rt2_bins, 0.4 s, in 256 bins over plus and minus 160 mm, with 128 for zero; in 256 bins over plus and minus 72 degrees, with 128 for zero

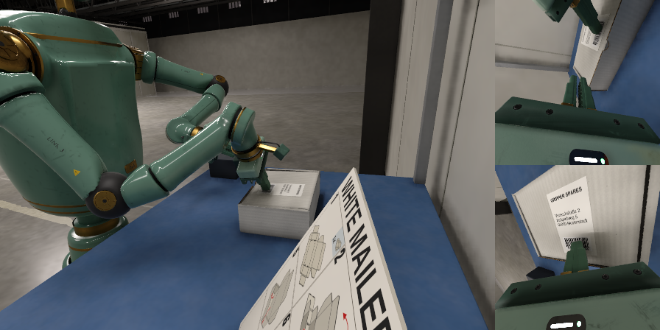R 532 -29 88, 23 44 -87, -14 -87 -48, 0. L 454 83 141, 93 -18 -31, -31 6 -95, 6. Base. Camera 588 -699 377, -14 93 -33, 99 12 -6

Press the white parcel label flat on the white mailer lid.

0 127 127 141 128 128 128 255 128 128 128 128 128 128 153 128 128 128
